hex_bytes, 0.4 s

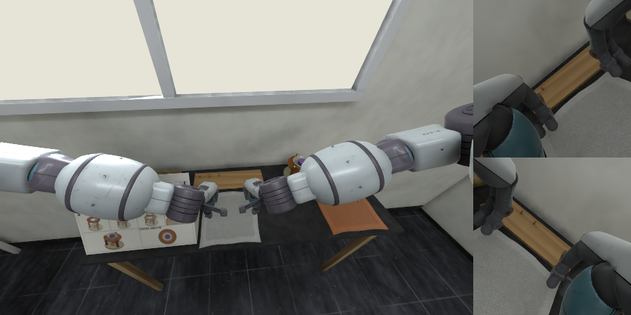R 63 584 362, 0 100 1, -24 -1 97, 50, tips 21 23 153, 30 93 155, 6 93 155. L -103 583 347, 0 100 2, -8 2 -100, 50, tips 21 -23 153, 30 -93 155, 6 -93 155. Base. Head -5 42. Camera 692, 0 67 74, 100 0 0

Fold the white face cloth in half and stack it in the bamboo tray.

8327F1A5980080080093D8008008008008008008008008007E0822A60800800800947800800800800800800800800800800800800800800
